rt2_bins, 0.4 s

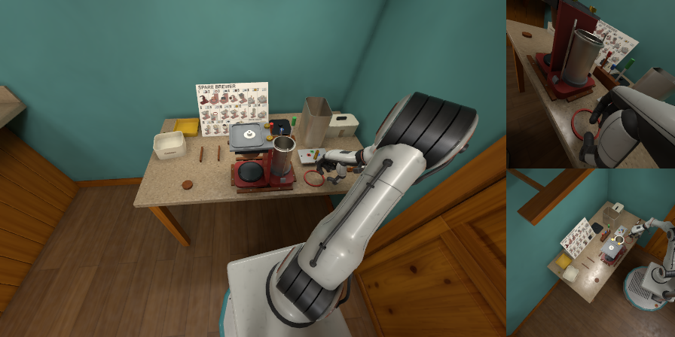R 460 -328 65, -5 15 -99, 94 35 0, 10, tips 24 44 155, 25 88 157, 9 62 105, -14 57 94, -30 56 84. Base. Camera 16 136 786, 62 -15 -77, -24 -97 0

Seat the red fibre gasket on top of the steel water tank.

0 128 128 125 128 128 128 240 128 128 127 128 128 128 128 128 128 128 128 128 128 128 128 128 128 128
